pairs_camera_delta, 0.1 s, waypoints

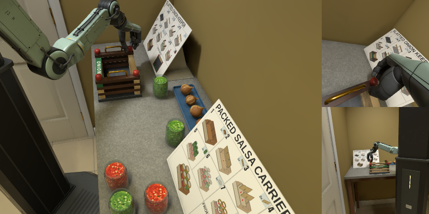R -157 -302 1165, -2 73 68, 58 -55 60, 31, tips 19 31 149, 31 81 150, 8 81 150, -14 48 77. Base. Camera 711, 2 -73 -68

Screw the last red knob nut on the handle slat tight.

position x=+1 y=+0 z=+0 rotation rx=+0.8 ry=-20.4 rz=-18.8 grip=-2 thumb thumb_x=+0 thumb_y=+1 thumb_z=+0 index index_x=+0 index_y=-1 index_z=+0 middle middle_x=+0 middle_y=-1 middle_z=+0 ring ring_x=+0 ring_y=+0 ring_z=+3 | base forward=+0 left=+0 turn_left=+0.0
